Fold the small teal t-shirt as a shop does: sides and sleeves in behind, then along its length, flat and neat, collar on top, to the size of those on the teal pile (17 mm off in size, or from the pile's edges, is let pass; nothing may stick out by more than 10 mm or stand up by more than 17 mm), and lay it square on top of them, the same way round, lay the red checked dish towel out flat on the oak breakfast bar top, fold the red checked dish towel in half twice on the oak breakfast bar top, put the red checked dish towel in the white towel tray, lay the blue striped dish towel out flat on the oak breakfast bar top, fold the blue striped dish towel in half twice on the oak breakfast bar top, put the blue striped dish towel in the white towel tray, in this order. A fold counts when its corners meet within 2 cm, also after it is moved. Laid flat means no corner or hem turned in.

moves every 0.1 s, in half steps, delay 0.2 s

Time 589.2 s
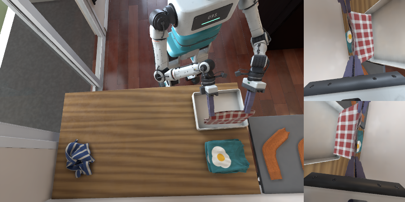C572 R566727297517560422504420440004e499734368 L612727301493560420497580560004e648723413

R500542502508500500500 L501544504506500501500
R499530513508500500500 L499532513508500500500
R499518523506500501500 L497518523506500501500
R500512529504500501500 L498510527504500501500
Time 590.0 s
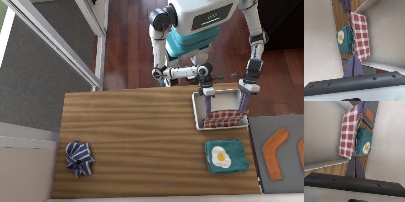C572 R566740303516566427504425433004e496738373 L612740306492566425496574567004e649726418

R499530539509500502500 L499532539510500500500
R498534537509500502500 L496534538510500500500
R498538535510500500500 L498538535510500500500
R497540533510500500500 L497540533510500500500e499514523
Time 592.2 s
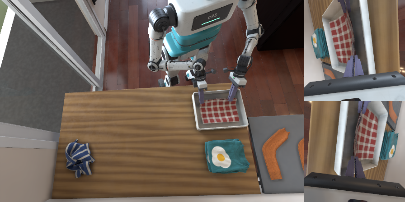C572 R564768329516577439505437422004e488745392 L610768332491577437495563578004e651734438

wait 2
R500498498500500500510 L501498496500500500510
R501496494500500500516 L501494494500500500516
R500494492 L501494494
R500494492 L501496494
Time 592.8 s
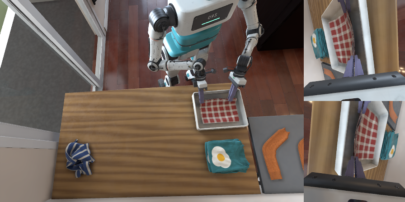C572 R564768329515577439505437422004e488745392 L610768332491577437496563578004e651734439

hold
R500498500 L500498500
R498494509 L500492508
R498488517 L502486516
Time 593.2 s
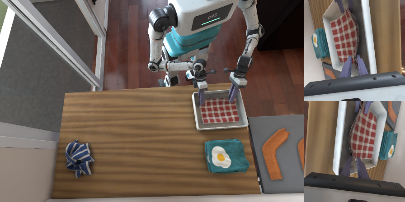C572 R564767328515577439505437422020e488744391 L611767331491577437496563578020e651733437

R496484519 L500484520
R496482519 L500484520
R495476524 L501478524
R494468530 L503468530
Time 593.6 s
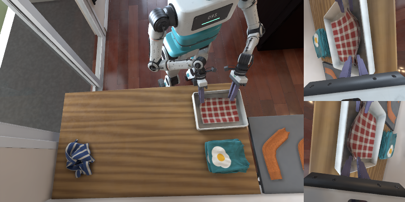C572 R564764331516577439505437422020e489745392 L611764335491577437495563578020e653733440

R495454534 L503454534
R497444533 L499444533
R499440533 L499438531
R498444529e545502508 L499444531500500500500
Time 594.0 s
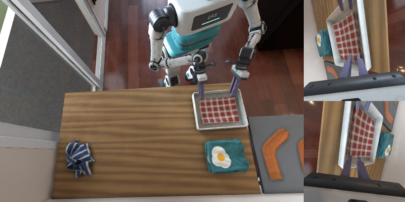C572 R563755338516577439505437422020e492745392 L611756341491577437495563578020e657731442

R500466518e534504515 L500466518
hold
hold
hold
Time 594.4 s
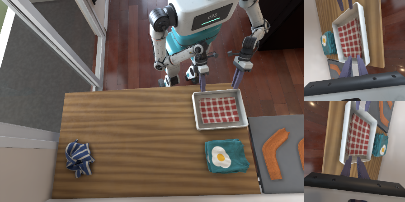C572 R563746343516577439505437422020e499746394 L611746347491577437495563578020e658729441

R502510489505494503496
R503520479512488508492
R504526472514484509500 L500500500
R505526474514484509489
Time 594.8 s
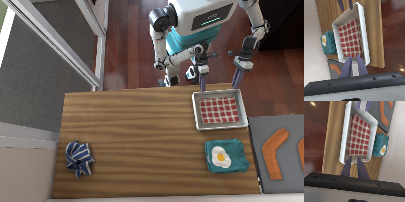C572 R563747342516579441509440421020e499745392 L611746346491577437495563578020e658729441

R503524477512484510500
R503524475512484508500
R503532475514486507500
R505538474514486509491
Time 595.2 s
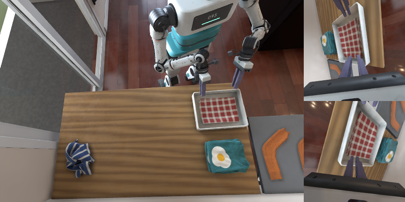C572 R564752337516586451521448417008e499744388 L611746346491577437495563578020e658729441

R505540474512484510500
R503540477512486508500
R501546485507492505500
R501550496
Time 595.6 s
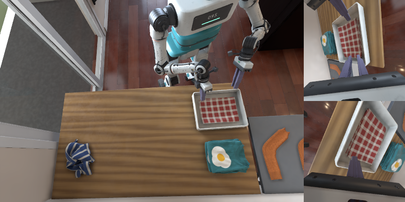C572 R565760331516591462534459415000e499743383 L611746346491577437495563578020e658729441

R500536502
R499518504
R500510502
R500510502
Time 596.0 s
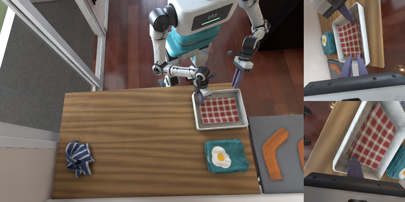C572 R565770329515593466538463415000e497743384 L611746346491577437495563578020e658729441

R498508502
hold
hold
hold
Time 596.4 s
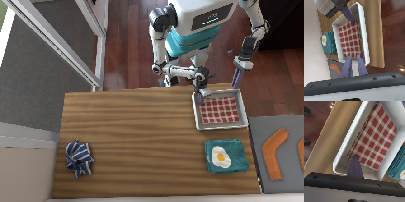C572 R565771329515593465538462416000e496743385 L611746347491577437495563578020e658729441

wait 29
R500486502
R500466502
R500456500
R498456500500500500510
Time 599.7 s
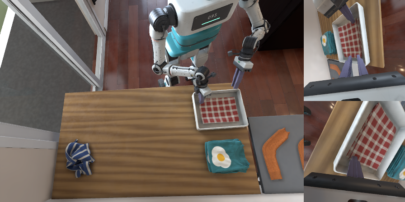C572 R565769330515593466538462415000e496743385 L611746346491577437495563578020e658729441

R497460507493504497507
R495466513485508495510e494508520
R494472518482508492500
R494472518480508492505
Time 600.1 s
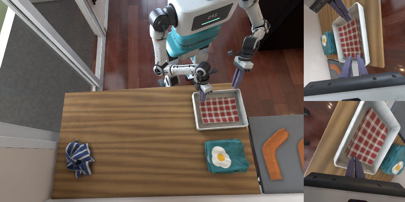C572 R564760331516591462536459416010e499742382 L611746346491577437495563578020e658729441

R492472518480510494500
R492470518482510494505
R492470518482510494500
R493474516482508494500
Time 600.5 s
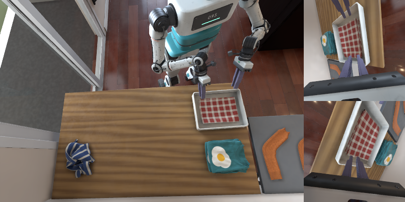C572 R563753335517583447527445421020e495744387 L611746346491577437495563578020e658729441

R496484509489504496500
hold
hold
hold
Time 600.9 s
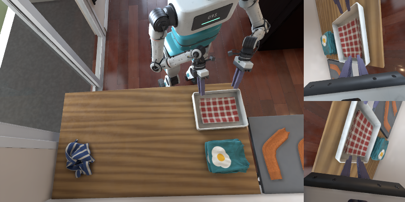C572 R561748338518577438521436427020e493745390 L611746347491577437495563578020e658729441

R504516489507500503495
R509530475513498503490
R512534471515498505500
R510532473515498505489
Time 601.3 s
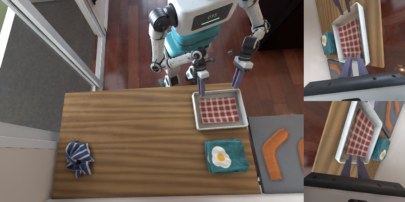C572 R562751336517579441522439424020e493745390 L611746347491577437495563578020e658729441

R508532474515498505500
R508532474515498505495
R510532473515498503500
R509534475513496503500
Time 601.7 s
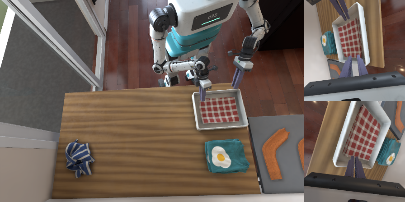C572 R564759329514587453526451417000e498743385 L611746346491577437495563578020e658729441

R504542483507498503500
R501548494
R500536500500500500500
R500518502
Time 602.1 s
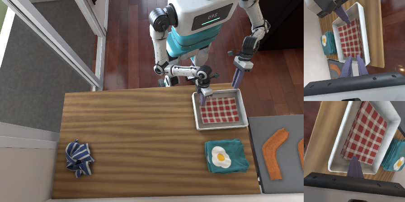C572 R566767325513590459528457414000e499742383 L611746346491577437495563578020e658729441

R500508502
hold
R499500504
R499500506
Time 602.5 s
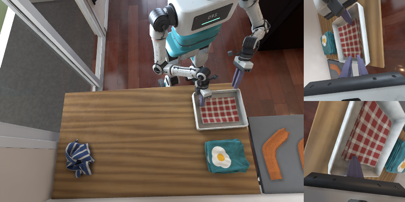C572 R566771325513590458528456415000e497743385 L611746346491577437495563578020e658729441

R499500506
R500500508
R500502508
R499502506
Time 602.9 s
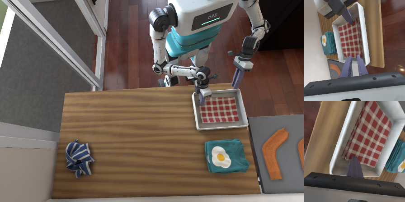C572 R565771327513590458528456415000e497743386 L611746346491577437495563578020e658729441

hold
R500500502
hold
hold
hold
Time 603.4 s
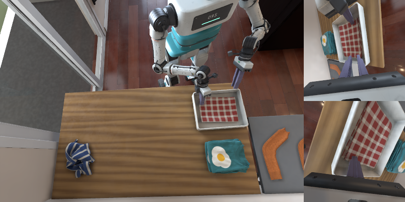C572 R565771328513590458528456414000e497744386 L611746346491577437495563578020e658729441

R500482500
R500462500
R500454498
R498456500498500500510
R494458512491502498508
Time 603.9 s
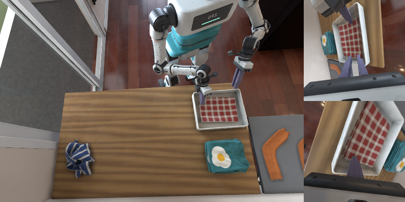C572 R565765328513590458528456415000e499743384 L611746346491577437495563578020e658729441

R491462525485502495513e488508521
R488464529480502494500
R488464529480504494510
R488464529480504494500
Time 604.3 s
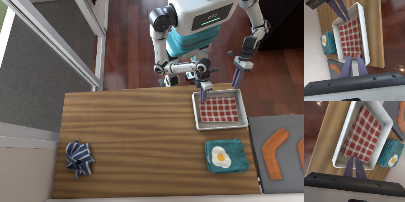C572 R564756331515586451526449418010e497744387 L611746346491577437495563578020e658729441

R488468527482502494500
R491480516489502496500
hold
hold
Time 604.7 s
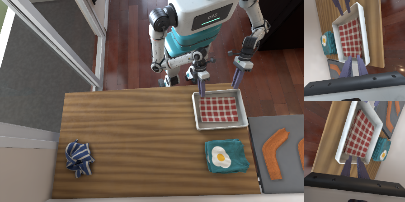C572 R562749337518578440522437425020e493745390 L611746346491577437495563578020e658729441

hold
hold
B499500497
B498500491
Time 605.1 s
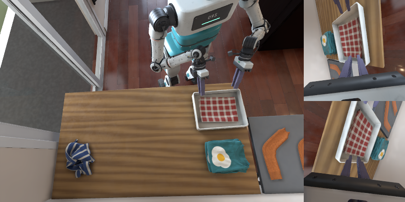C572 R561749338518577438521436426020e493745390 L611746346491577437495563578020e658729441

R500500502 B498500484
B497500478
B495500472
R498500500 L498500500 B494500466
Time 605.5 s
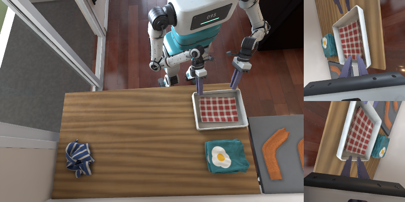C572 R557749338515577438519436426020e491745392 L607746345489577437498563578020e658729439

B493500460
B492501454
B492501449
L500500500 B491500444
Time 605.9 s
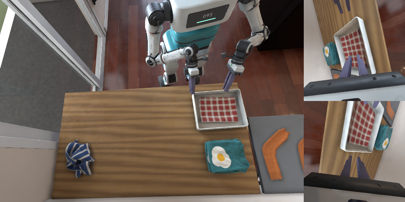C572 R544749340508577437510436424020e485745401 L595746342482577439507563578020e656729430

B490500440
R498500498 B489501436
B489501432
L500500500 B488501428
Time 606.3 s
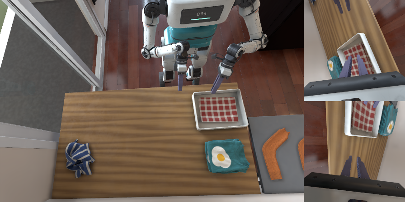C572 R522749348495577436494436423020e476745421 L572746339470577444523563574020e649729411

B488501425
B487501422
R500500502 B487501420
B487501419
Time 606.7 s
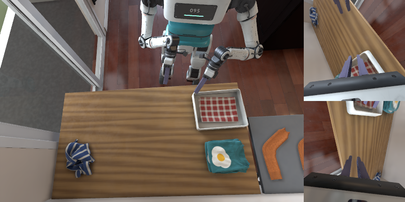C572 R502749360483577438479436426020e472745438 L549746341459577451537563568020e640729399

B487501418
B486501418
B486501418
B486501418
